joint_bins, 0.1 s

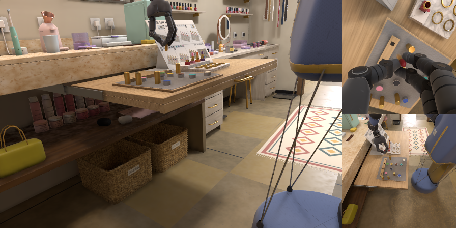R joints 123 18 -116 105 -69 33 -19, 688 -5 968, -12 -1 -99, -96 -23 12, 0, tips 0 -9 175, 15 15 178, -15 1 174. Torso joints 566. Base. Camera 164 985 987, 44 -84 -31, -89 -44 -7

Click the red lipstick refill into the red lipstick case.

131 136 125 135 128 127 126 0 128 128 128 128 128 128 128 128 128 128 128 128 128
